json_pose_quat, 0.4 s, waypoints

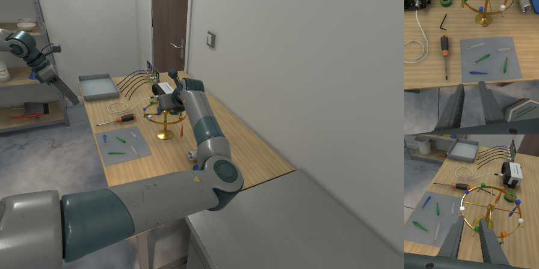R 726 96 215, 21 72 -67, 96 -29 -1, 30. L 509 404 203, 43 -21 -88, -30 -95 8, 30. Base. Camera 139 -559 726, 65 49 -58, 65 -75 10
{"right": {"position": [0.726, 0.096, 0.215], "rotation": [0.247, -0.733, -0.543, -0.326], "gripper": 0.030}, "left": {"position": [0.509, 0.404, 0.203], "rotation": [0.075, 0.959, -0.139, 0.234], "gripper": 0.030}, "base": [0.000, 0.000, 0.000]}

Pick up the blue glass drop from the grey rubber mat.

{"right": {"position": [0.644, 0.207, 0.136], "rotation": [0.194, -0.779, -0.527, -0.279]}}
